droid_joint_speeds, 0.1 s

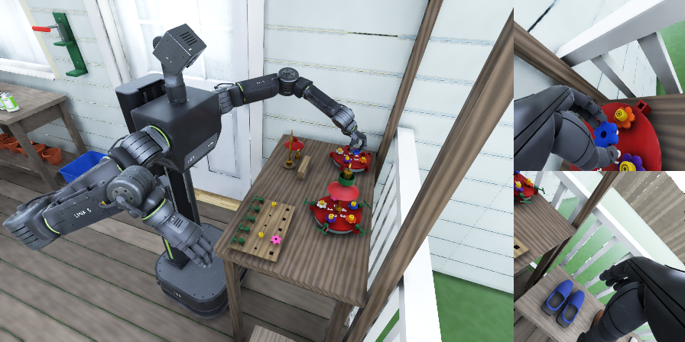R joints 140 98 -113 125 88 -81 19, 402 -379 249, 0 0 -100, 99 17 0, 81, tips 13 -10 103, 18 89 104, 3 90 105, -11 90 102, -24 88 86. L joints 106 54 -122 77 64 -63 83, 619 451 101, 2 1 -100, -65 -76 -2, 31, tips 13 -18 104, 20 -61 105, 5 -61 105, -8 -36 47, -18 -35 42. Torso joints 676. Base. Camera 711 -630 774, -38 68 -62, 88 48 0

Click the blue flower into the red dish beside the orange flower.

[0.00, 0.00, 0.00, 0.00, 0.00, 0.00, 0.00, 0.00, 0.000, 0.000, 0.000, 0.000, 0.000, 0.000, 0.000, 0.000, 0.000, 0.000, 0.000, 0.000, 0.000, 0.000, 0.000, -0.39, -0.41, 0.22, -1.40, 0.43, 0.09, -0.52, 0.80, 0.000, 0.000, 0.000, 0.000, 0.000, 0.000, 0.000, 0.000, 0.000, 0.000, 0.000, 0.000, 0.000, 0.000, 0.000, 0.000, 0.000, 0.000, 0.00]
